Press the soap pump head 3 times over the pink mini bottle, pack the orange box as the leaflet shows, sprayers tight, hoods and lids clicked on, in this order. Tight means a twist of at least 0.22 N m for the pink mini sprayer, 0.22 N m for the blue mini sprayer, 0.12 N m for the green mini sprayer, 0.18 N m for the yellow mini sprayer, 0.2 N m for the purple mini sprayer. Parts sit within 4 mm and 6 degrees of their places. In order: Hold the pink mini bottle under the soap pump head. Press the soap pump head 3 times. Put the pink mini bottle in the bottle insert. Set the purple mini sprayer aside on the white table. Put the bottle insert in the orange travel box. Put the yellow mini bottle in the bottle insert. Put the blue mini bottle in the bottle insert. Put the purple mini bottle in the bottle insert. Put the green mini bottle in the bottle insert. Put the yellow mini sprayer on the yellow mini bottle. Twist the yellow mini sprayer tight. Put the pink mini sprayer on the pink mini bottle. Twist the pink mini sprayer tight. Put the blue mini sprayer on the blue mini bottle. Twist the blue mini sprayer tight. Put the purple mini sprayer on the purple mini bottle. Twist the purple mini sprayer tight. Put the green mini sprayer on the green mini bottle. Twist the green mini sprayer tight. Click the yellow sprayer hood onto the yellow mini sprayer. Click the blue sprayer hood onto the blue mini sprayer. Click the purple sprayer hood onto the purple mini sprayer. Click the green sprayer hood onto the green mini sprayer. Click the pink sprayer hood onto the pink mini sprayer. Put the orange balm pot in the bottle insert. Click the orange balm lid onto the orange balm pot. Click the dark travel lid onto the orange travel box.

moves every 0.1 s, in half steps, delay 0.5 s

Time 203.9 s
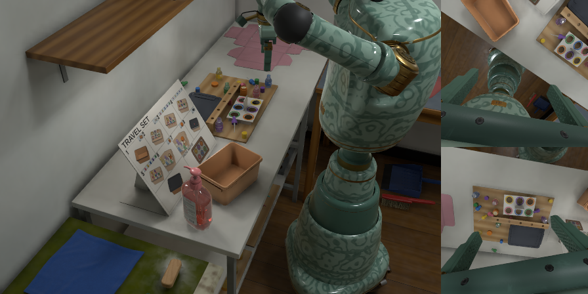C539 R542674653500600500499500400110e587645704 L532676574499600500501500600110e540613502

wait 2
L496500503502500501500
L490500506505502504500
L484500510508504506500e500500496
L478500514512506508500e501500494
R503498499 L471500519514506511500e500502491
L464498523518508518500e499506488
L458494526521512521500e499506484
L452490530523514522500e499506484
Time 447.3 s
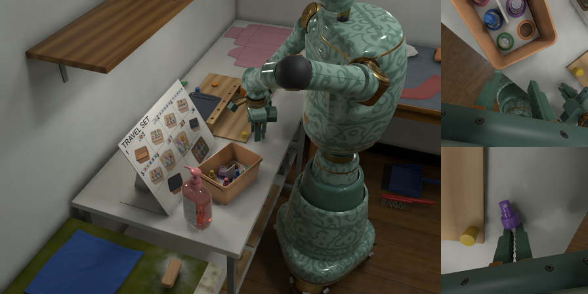C539 R535777604497599490600504503005e551742679 L524738559501600500475500597045e544645500

R464468442483448543500 L483494494497414501500
R462470441485448548500 L483494494497414501500e502496501
R463470440488450552500 L484494492497414501500
R464468442490452553500 L483494494497416501500
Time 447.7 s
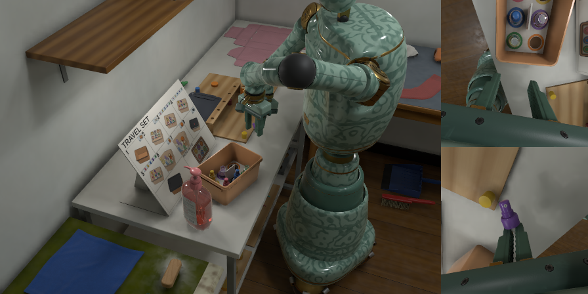C539 R530767597483595473589526536005e551743678 L522734558501600500424501564045e545644498

R464466442492456554500 L483492494499416502500
R464468442494458557500 L484494492499414502500
R465468443497462561500 L484494492497414501500
R465468443498464564500 L481494493497414501500
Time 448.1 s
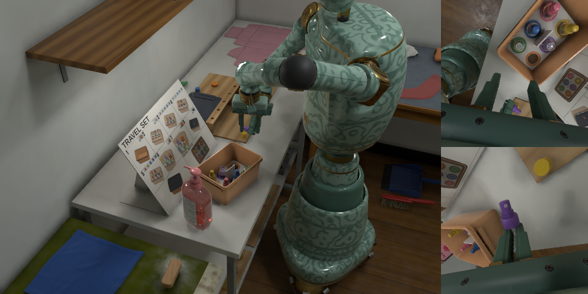C539 R522761584468583454555556562005e547741677 L518733556501600500400501505045e545644498

R465466445499468562500 L483494494497416501500e500494504
R465466445500472564500 L483492494497414501500
R466466446503474566500 L483492494497414501500
R466466446504478569500 L483494494499416502500
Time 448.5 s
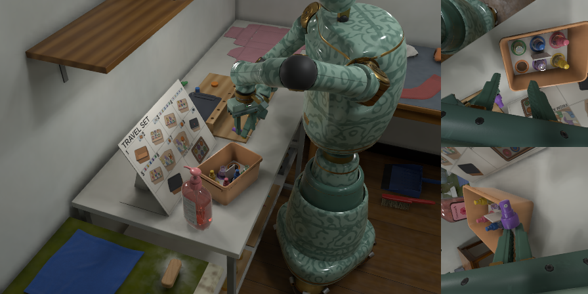C539 R515754573457567440512570570005e543738676 L515732555501600500413501450045e546645498

R466468446504482569500 L484494492499416502500
R469474449505488567500 L484494492497414501500
R473482456507492563500 L483494494497414501500
R478494467504494555500 L483494494497414501500e499494506
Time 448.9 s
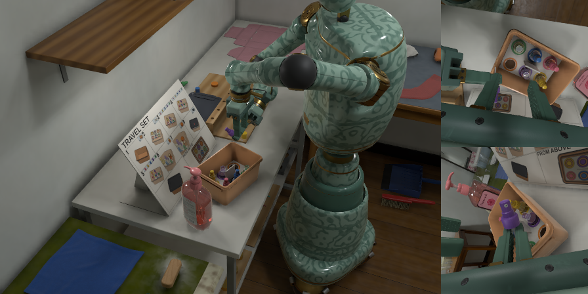C539 R507747561446544428462563568006e537735672 L511730553501600500461500408045e545644498

R486508478503496544500 L483492494499414502500
R494516490502498528500 L483492494499416502500
R499514497502500514500 L483492494497416501500
R500510500501500507500 L483494494498414499500
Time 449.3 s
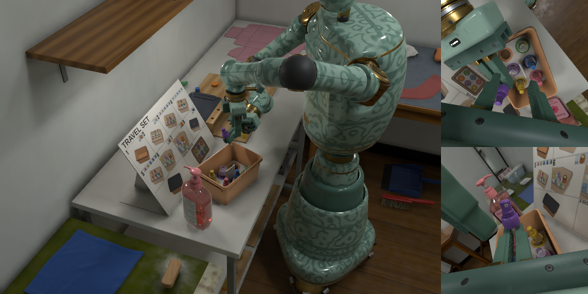C539 R499740549440519422428530562006e533732665 L507729552501600500525500403045e545645498

L483494494500414500500
L484494492499414502500
L484494492497416501500
L485494495497426501500e498494508
